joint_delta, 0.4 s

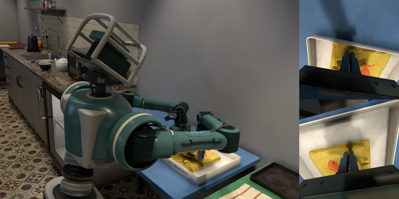R joints 86 21 -96 79 86 -80 -33, 527 -75 858, 4 1 -100, -100 -2 -4, 4. L joints 77 20 -82 81 -105 91 149, 516 68 858, 3 1 -100, 100 -1 3, 5. Torso joints 357. Base. Camera -383 -804 1507, 59 75 -31, 79 -60 5

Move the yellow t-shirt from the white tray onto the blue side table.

R505504501509496500506496 L504501501504497502503495 B500500500
